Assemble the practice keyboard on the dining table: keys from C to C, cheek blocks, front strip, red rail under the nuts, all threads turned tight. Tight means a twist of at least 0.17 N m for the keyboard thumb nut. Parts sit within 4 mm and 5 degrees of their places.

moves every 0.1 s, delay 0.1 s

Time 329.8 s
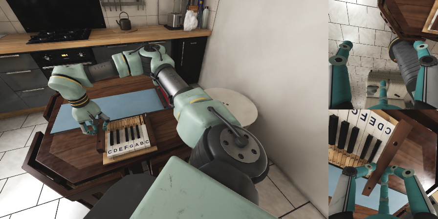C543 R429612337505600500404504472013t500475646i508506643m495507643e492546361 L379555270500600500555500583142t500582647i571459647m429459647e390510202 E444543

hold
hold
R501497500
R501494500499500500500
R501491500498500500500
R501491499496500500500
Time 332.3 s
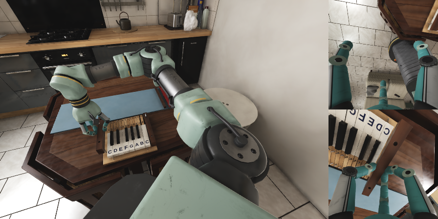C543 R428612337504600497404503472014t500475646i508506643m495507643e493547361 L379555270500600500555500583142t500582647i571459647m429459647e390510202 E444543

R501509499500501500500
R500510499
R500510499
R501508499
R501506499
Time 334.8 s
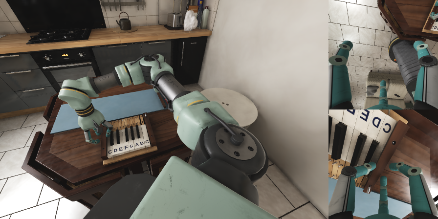C543 R428623337504600497404503473037t500472647i522513646m478514646e492554361 L379555270500600500555500583142t500582647i571459647m429459647e390510202 E444543

hold
R501493499t500503499
R501485499
R501472500
R503464502t500499500m499500500
R508464509i501500500
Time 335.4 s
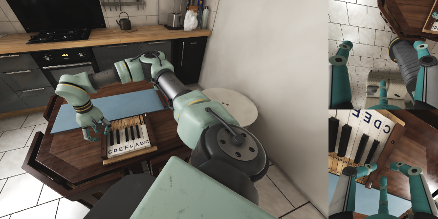C543 R428617337504600497404503473035t500475646i522513646m478514646e492551361 L379555270500600500555500583142t500582647i571459647m429459647e390510202 E444543

R515471517
R522482527
R524491531
R521497527
R515499519
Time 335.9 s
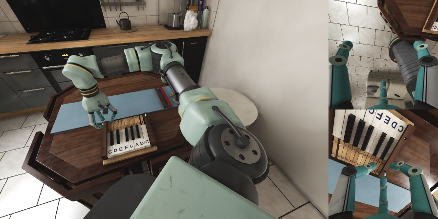C543 R436608347504600497404503473037t500473646i523513646m477514646e501544364 L379554270500600500555500583142t500582647i571459647m429459647e389510202 E444543

R508499509
hold
hold
hold
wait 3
R500498498
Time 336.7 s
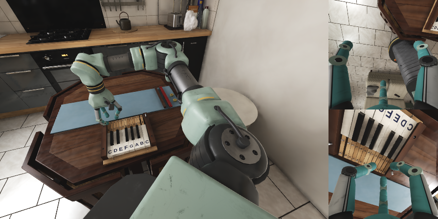C543 R438608351504600497404503473037t500473646i523513646m477514646e505544365 L379555270500600500555500583142t500582647i571459647m429459647e389510202 E444543

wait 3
Ri501501501m499500501
Rt500492503i507504503m492504503
Rt500478505i522513505m477513505
Rt500457503i537521502m463521502
Rt500457498i539523497m461522497
Ri527516495m473515495
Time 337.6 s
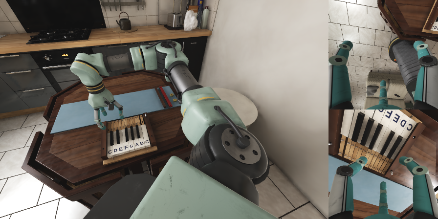C543 R438608351504600497404503473102t500440652i551529652m449530651e505544365 L379555270500600500555500583142t500582647i571459647m429459647e389510202 E444543

Rt500484496
hold
hold
R505499505t500506500i497498500m503498500
R510499512t500513500i490494500m510494500
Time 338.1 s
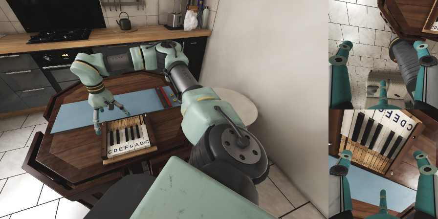C543 R438608351504600497404503473142t500417647i570541647m430540647e505544365 L379555270500600500555500583142t500582647i571459647m429459647e389510202 E444543

R516498520500499501500t500512500m510494500
R520498525t500509499i491495499m509495499
R522498528t500506499i491495499m509495499
R522499528t500505500i491494500m510494500
R521499528501500500500t500506500i490494500m511494500
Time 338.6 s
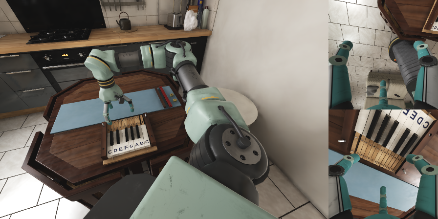C543 R446608361503600496404502472113t500434646i555532646m445531646e513544367 L379554270500600500555500583142t500582647i571459647m429459647e389510202 E444543

R521499528501499500500t500507500i489494500m511494500
R522498528t500508500i490494500m511494500
R522498528501499501500t500508500i490494498m511494497
R522499527t500508500i490494494m510494493e517497500
R521499528t500509500i490494491m511494489e514498500
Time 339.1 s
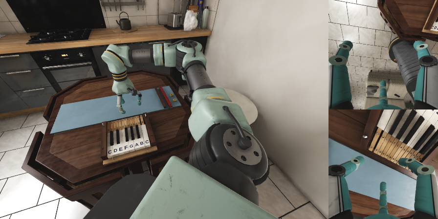C543 R455608375503600497404502471080t500445647i540523645m462522645e523545368 L378554270500600500555500583142t500582647i571459647m429459647e389510202 E444543

R521498527t500509500i488494488m511494489
R521497527501499500500t500512495i490494492m510494493
R522499527t500512491i491495496m508495497
R521499528t500511488i498499498m504498499
R521499528501500501500t500512491i496498500m503498500
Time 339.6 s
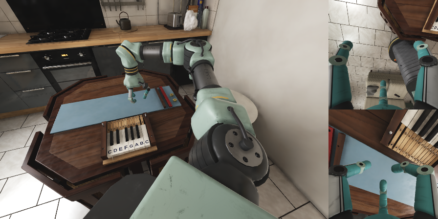C543 R465608388502600498405501470044t500463640i524514633m477513633e530544368 L378554270500600500555500583142t500582647i571459647m429459647e389510202 E444543

R521498528t500509495i497499500
R522498527t500507498
R522498527501499500500t500498502i498498499m502499499
R521498527t500499500i492495495m508496495
R521498528t500501499i500499500m499500500
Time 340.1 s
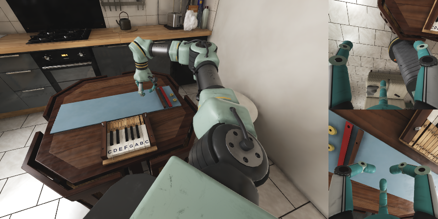C543 R474608401501600499405501469033t500472634i520512632m480511632e535545368 L378554270500600500555500583142t500582647i571459647m429459647e389510201 E444543

R521498528t500505498i502501501m498501501
R522499527501500501500t500504499m496502502
R521501527501499501500t500502500
R521505526
R519511524
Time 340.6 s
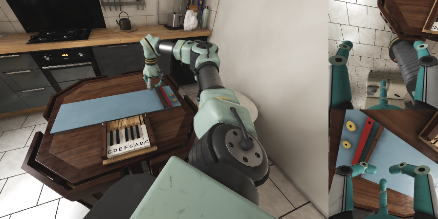C543 R483608415500600499405500469031t500476633i520512632m480512632e536546368 L378554270500600500555500583142t500582647i571459647m429459647e389510201 E444543

R517517522
R513523517
R509527511
R506527505
R503522502
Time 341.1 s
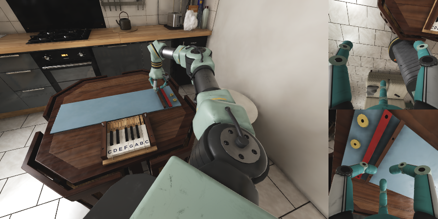C543 R490619423500600499405500468031t500476633i520512632m479512632e533550368 L378554270500600500555500583142t500582647i571459647m429459647e389510201 E444543

R501514500501500501500
R500507499
hold
R501499498
hold
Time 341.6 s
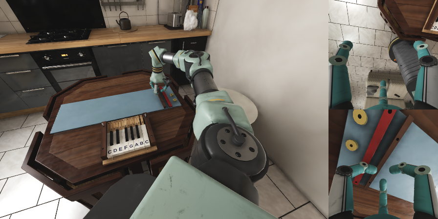C543 R490624424499600500405499468031t500476633i520512632m479512632e533554368 L378554270500600500555500583142t500582647i571459647m429459647e389510201 E444543

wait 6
R501501498
R502506498
R502513498500500499500
R502517498
R500517498
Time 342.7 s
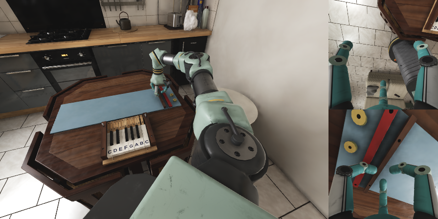C543 R491628424500600500405500468031t500476633i520512632m479512632e533555368 L378554270500600500555500583142t500582647i571459647m429459647e389510201 E444543

R500512499
R500506499
hold
hold
Rt500505500i496498500m503498500
Rm504498500
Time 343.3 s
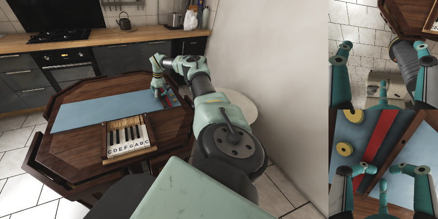C543 R491633424500600500405500468031t500476633i520512632m479512632e531558368 L378554270500600500555500583142t500582647i571459647m429459647e389510201 E444543

Rt500505500i496498500m504498500
Rt500504500i496498500m504498500
Rt500503500i496498500m504498500
Rt500504500i496497500m504498500
Rt500499500i496497500m502499500
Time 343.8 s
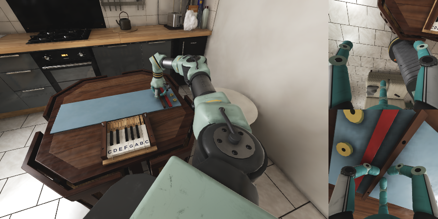C543 R491633424500600500405500468019t500483633i515509633m485509632e531558368 L378554270500600500555500583142t500582647i571459647m429459647e389510201 E444543

Rt500500499i499499499m501499499
Rt500503497i496497496m504497497
Rt500507496i494496495m507495495
Rt500507496i493495495m507495495
Rt500507496
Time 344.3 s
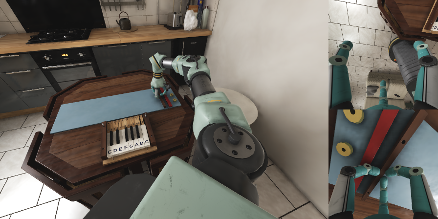C543 R491633424500600500405500468012t500483632i510508631m490508631e531558368 L378554270500600500555500583142t500582647i571459647m429459647e389510201 E444543

Ri494495496m505495496
Ri496495496m504495497
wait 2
R501496498
R500493498
R500486498
R500478498
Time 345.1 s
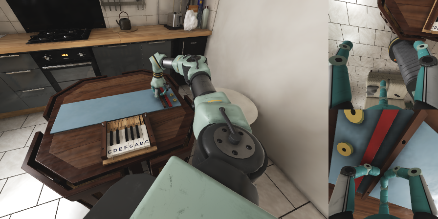C543 R491632424500600500405500468009t500483632i507507630m492507630e531557368 L378554270500600500555500583142t500582647i571459647m429459647e389510201 E444543

R501463498
R500450496500499500500
R499444490500497500500e507472498
R496448481500493500500
R493462468500487500500
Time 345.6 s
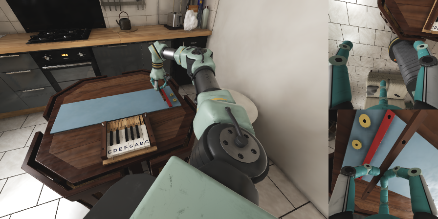C543 R490616423500600500406500467009t500483632i507507630m492507630e535549368 L378554270500600500555500583142t500582647i571459647m429459647e389510201 E444543

R490477457499482500500
R488489450499479500500
R487495448498478500500
R487498448498478501500
R487498447498478501500
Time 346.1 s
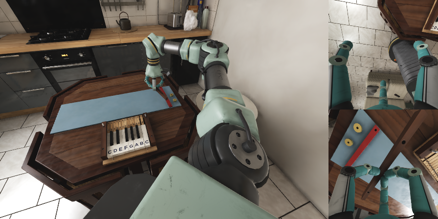C543 R486606405500600499418500443009t500483632i507507630m492507630e545545366 L378555270500600500555500583142t500582647i571459647m429459647e389510201 E444543

R487498447499479501500
R488498447499479500500
R488498448498478500500
R487498448498478500500
R487499448498478501500e493494501
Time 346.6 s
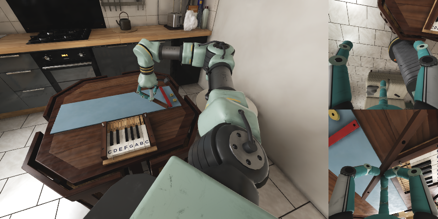C543 R480606382500600498442498419009t500483632i507507630m492507630e549545366 L378555270500600500555500583142t500582647i571459647m429459647e389510202 E444543

R487499448499478501500e488495502
R488498448499478501500e486494502
R487498448499478500500
R487498448498479500500
R487498448498479500500
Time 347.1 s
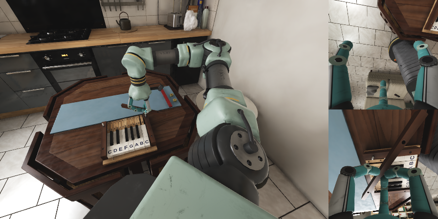C543 R474605359501600496473497404009t500483632i507507630m492507630e544543366 L378554270500600500555500583142t500582647i571459647m429459647e389510202 E444543

R487498448498479501500
R488499448498478501500
R488499448499478501500
R488500448499478501500
R488506451499480500500e458496500
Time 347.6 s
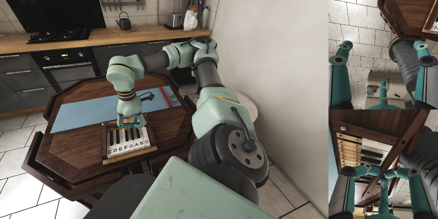C543 R469605335502600495507494400009t500483632i507507630m492507630e532541368 L378554270500600500555500583142t500582647i571459647m429459647e389510202 E444543

R489515458498483500500e459501498
R493529471499488500500
R497541484
R500539494
R501530498
